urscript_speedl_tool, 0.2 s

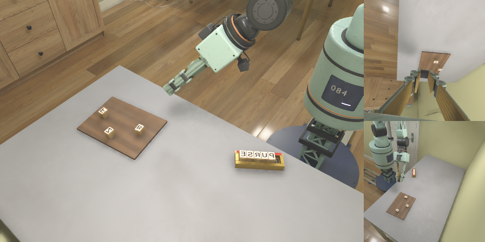R -33 561 655, -64 76 14, -43 -20 -88, 25. Base. Camera 730, -2 74 67, 100 2 0

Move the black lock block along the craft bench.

speedl(in_tool([0.019, 0.033, 0.004, -0.09, 0.13, -0.92]), a=5)
rq_move(238)
set_base([0.000, 0.000, 0.00])
